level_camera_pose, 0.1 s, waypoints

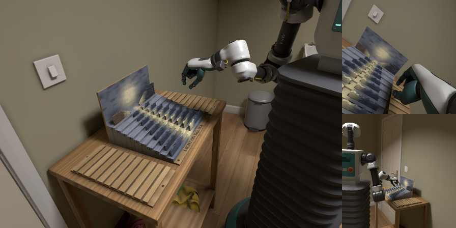R 49 332 777, -38 91 20, -81 -42 41, 5, tips 15 32 125, 16 61 125, 7 44 74, -9 40 66, -21 39 59. Base. Camera 1354, -3 52 86, 100 6 0
R512583444462591520419458541005t500500500i500500500m500500500r500500500l500500500 B500500500

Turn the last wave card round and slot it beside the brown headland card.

R514583445463591519419458541006t500499500i500501501m500500499l500499498 B501500500
